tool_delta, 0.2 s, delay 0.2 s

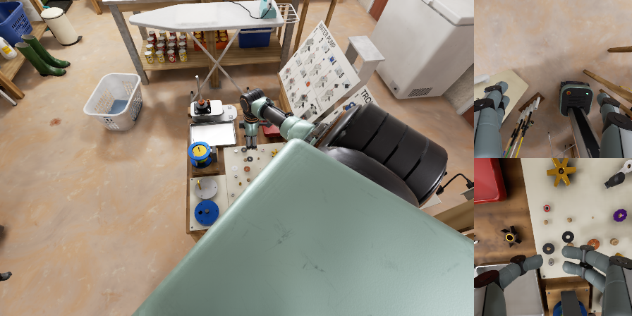R 55 766 578, 0 100 -1, 7 -1 -100, 24, tips 0 -22 130, 12 19 131, -12 20 130. L -598 588 -7, 0 100 0, 64 0 77, 126, tips 0 75 145, 12 -74 147, -12 -74 147. Base. Head -50 57. Camera 1674, 0 84 54, 100 0 0

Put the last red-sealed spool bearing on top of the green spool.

R564490548501500505499t500500500i500500500m500500500 L500500500 B500500500
